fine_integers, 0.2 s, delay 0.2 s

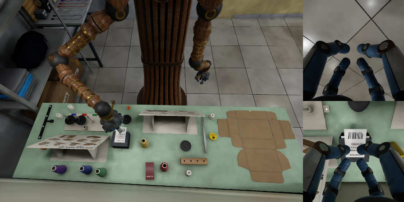R 577 -291 953, -1 0 -100, 70 71 -1, 28, tips 0 -24 179, 24 0 179, 0 24 179, -24 0 178. L -178 441 426, 0 0 -100, 0 -100 0, 29, tips 0 24 178, 25 0 179, 0 -25 179, -25 0 179. Base. Camera 908 17 1975, -46 -7 -89, -6 100 -5
57727,-29121,95322,-11906,-29017,78,2825,0,-2379,17870,2414,-26,17890,-5,2405,17866,-2388,-8,17836,-17782,44150,42572,31411,-3,-41,2950,0,2445,17841,2458,-5,17873,3,-2465,17883,-2453,-8,17875,0,0,0

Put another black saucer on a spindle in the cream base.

60290,-19381,94719,-11899,-29052,-5,2876,0,-2389,17871,2393,-26,17880,-5,2401,17900,-2401,-9,17834,-17767,44166,42539,31409,-2,-20,3015,0,2526,17827,2464,-4,17869,3,-2470,17879,-2462,-8,17872,-5,-11,-2
